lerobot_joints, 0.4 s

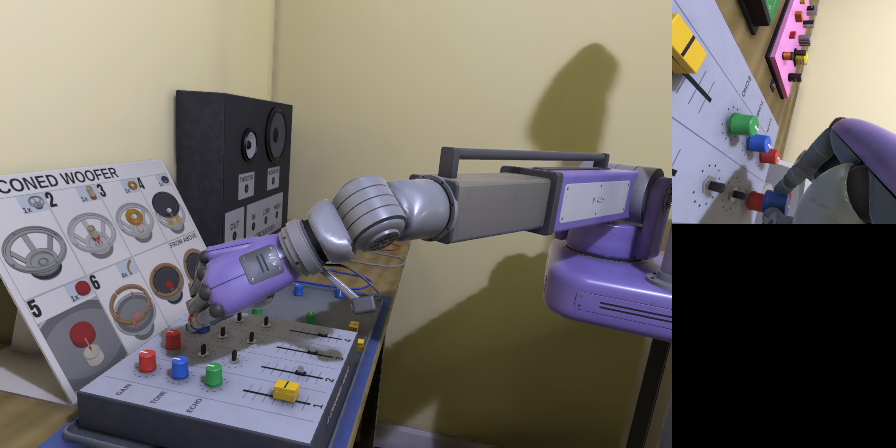R joints -64 90 204 -42 -45 -9, 511 693 95, 72 -18 -67, 26 97 2, 0, tips 15 37 121, 16 63 122, 7 32 71, -8 28 65, -16 31 56. Torso joints 561. Camera 172 1071 332, 42 -88 -22, -89 -44 7
{"j1.pos": -64.3, "j2.pos": 90.1, "j3.pos": 204.1, "j4.pos": -42.1, "j5.pos": -44.6, "j6.pos": -9.1, "grip.pos": 0, "thumb_x.pos": 15.1, "thumb_y.pos": 36.8, "thumb_z.pos": 120.8, "index_x.pos": 15.9, "index_y.pos": 63.2, "index_z.pos": 122.3, "middle_x.pos": 7.0, "middle_y.pos": 32.4, "middle_z.pos": 70.6, "ring_x.pos": -7.7, "ring_y.pos": 28.4, "ring_z.pos": 64.7, "little_x.pos": -16.4, "little_y.pos": 30.8, "little_z.pos": 56.5, "t1.pos": 561.0}

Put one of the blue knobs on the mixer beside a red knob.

{"j1.pos": -64.3, "j2.pos": 89.2, "j3.pos": 203.6, "j4.pos": -42.6, "j5.pos": -43.9, "j6.pos": -8.5, "grip.pos": 0, "thumb_x.pos": 16.1, "thumb_y.pos": 50.7, "thumb_z.pos": 115.8, "index_x.pos": 17.9, "index_y.pos": 46.2, "index_z.pos": 117.3, "middle_x.pos": 7.0, "middle_y.pos": 32.4, "middle_z.pos": 69.7, "ring_x.pos": -7.9, "ring_y.pos": 28.5, "ring_z.pos": 63.0, "little_x.pos": -15.8, "little_y.pos": 30.9, "little_z.pos": 57.3, "t1.pos": 561.0}
